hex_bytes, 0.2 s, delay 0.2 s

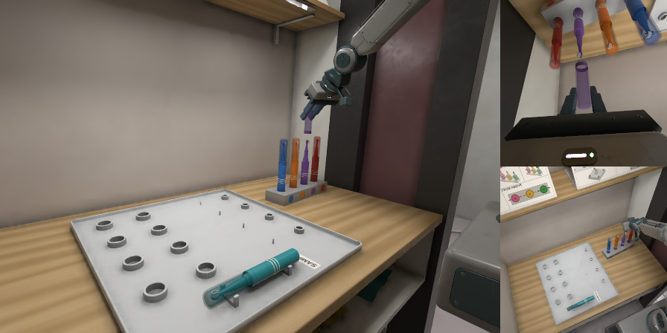R 197 9 915, -35 72 61, -87 0 -50, 25. Base. Camera 284, 1 21 98, 100 -3 0

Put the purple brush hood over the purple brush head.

80A801808800800800FED800800800
